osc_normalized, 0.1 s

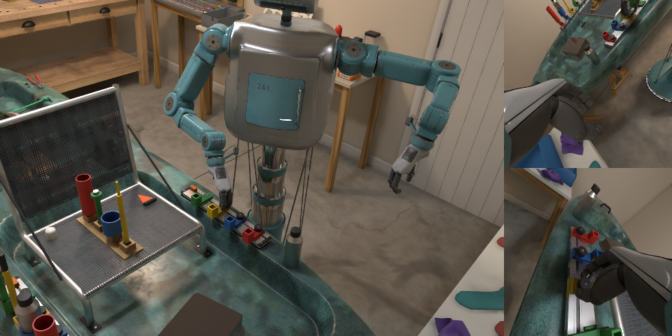R 360 -109 31, 0 1 -100, 87 49 0, 20, tips 16 29 124, 24 63 125, 6 65 125. L 364 459 247, -24 20 -95, -73 61 31, 40, tips 15 -19 124, 24 -74 125, 6 -74 126. Base. Camera 1637 217 1066, -82 -15 -55, -22 97 6

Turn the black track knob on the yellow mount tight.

[0.000, 0.000, 0.000, -0.002, 0.001, -0.008, 0.89, 0.002, -0.016, 0.007, 0.001, 0.007, 0.002, 0.000, 0.000, 0.000, 0.000, 0.000, 0.000, 0.000, 0.000, 0.000, 0.17, 0.000, 0.000, 0.000, 0.000, 0.000, 0.000, 0.000, 0.000, 0.000, 0.000, 0.000, 0.000]
